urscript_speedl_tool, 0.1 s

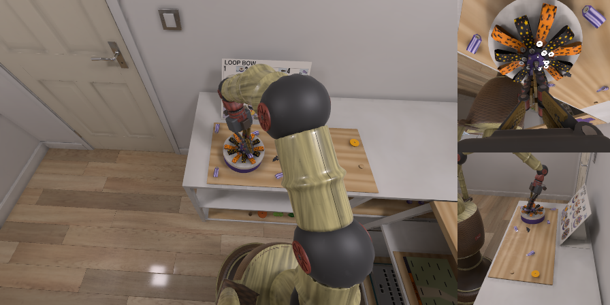R 85 740 451, 29 90 -33, 76 -1 65, 0. Base. Camera 851, 0 86 51, 100 0 0

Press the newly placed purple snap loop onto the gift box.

speedl(in_tool([-0.024, 0.018, -0.104, -0.03, 0.07, -0.18]), a=5)
rq_move(193)
set_base([0.000, 0.000, 0.00])
